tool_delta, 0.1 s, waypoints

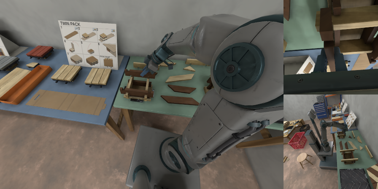R 7 406 434, -54 84 9, -15 1 -99, 14. Base. Camera 1320, 0 83 56, 100 0 0

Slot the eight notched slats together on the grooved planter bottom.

R504500507501500501486 B500500500
